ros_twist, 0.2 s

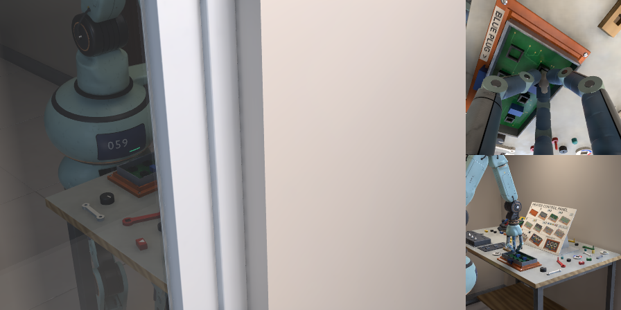R 304 74 58, 3 3 -100, 97 24 4, 8, tips 0 -12 146, 11 6 146, -10 6 147. Base. Camera 1956 -633 905, -80 41 -44, 47 88 -4

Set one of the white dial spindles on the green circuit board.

twist: {linear: {x: 0.000, y: 0.001, z: -0.036}, angular: {x: 0.03, y: 0.02, z: 0.04}}
gripper: {position: 0.000}
thumb: {thumb_x: 0.000, thumb_y: 0.000, thumb_z: 0.000}
index: {index_x: 0.000, index_y: 0.000, index_z: 0.000}
middle: {middle_x: 0.000, middle_y: 0.000, middle_z: 0.000}
cmd_vel: {linear: {x: 0.000, y: 0.000}, angular: {z: 0.00}}
